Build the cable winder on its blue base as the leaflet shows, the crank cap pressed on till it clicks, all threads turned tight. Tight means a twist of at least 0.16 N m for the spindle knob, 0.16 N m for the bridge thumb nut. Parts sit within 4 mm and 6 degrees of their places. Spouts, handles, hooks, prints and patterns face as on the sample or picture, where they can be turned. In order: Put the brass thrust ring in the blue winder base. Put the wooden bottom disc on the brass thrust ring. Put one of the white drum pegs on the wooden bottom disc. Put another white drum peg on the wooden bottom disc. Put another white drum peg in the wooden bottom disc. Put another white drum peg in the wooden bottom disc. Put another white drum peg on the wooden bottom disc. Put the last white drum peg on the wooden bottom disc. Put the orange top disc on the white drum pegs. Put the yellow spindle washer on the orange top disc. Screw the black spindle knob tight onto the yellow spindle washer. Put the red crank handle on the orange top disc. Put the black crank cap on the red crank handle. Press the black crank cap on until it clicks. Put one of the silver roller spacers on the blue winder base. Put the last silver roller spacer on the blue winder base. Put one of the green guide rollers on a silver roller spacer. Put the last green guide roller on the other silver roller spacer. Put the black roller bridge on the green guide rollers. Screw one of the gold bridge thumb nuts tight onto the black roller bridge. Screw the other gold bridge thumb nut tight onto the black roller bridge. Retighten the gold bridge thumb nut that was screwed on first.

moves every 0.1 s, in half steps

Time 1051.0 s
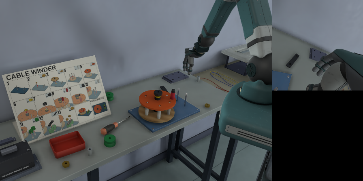C529 R578651580494600494486506599032t515523625i524570625m507570626e600524507

R563504596504522505500
R562510594503520503500
R561514593503518503500
R561522590505518503500
R561528590505516503500
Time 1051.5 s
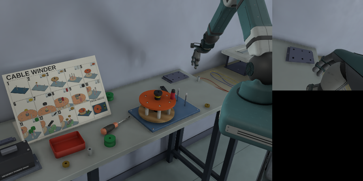C529 R593654605490599497504503600032t515523625i524570625m507570626e607535519

R557538588504516502500
R554546585503514503500
R552558579504512502500
R548566572505512503500
R535568554504510502500
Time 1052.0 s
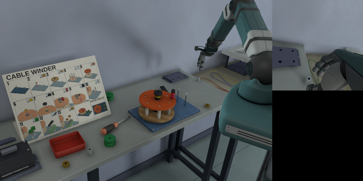C529 R607667627487599501517501599032t515523625i524570625m507570626e613555533

R524566537
R513554521503502500500
R508542509
R503524503
R501512502
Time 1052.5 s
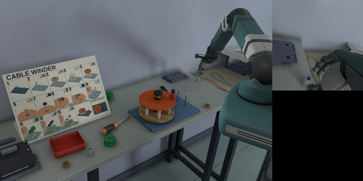C529 R611680633486599502520500598032t515523625i524570625m507570626e615569537

hold
hold
hold
R494510505
R491520511
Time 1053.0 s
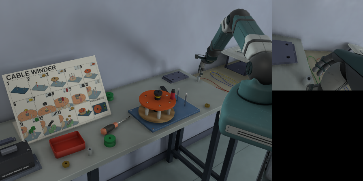C529 R610681633486599503519500598032t515523625i524570625m507570626e614570538

R494536508
R497546503
R500538500
R500520500
hold
